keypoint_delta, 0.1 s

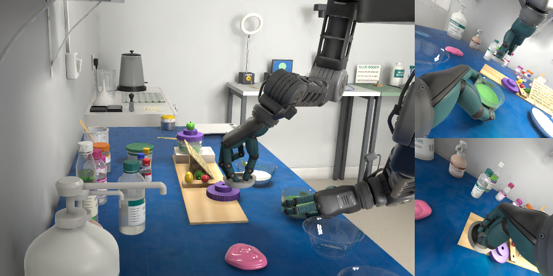R 86 330 932, 7 100 0, -100 7 0, 9, tips 14 34 124, 24 57 125, 6 58 125, -10 43 56. L 238 408 965, -59 46 67, 76 2 66, 71, tips 15 -6 124, 24 -91 125, 6 -91 125, -10 -43 56. Base. Camera 433, 1 25 97, 100 -3 0

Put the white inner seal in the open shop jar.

R562490514486501497504499504t503520493i498489496m500492496r500500500 L500500500489500491512500510t502466495i499518500m499516498r500500500 B500500500
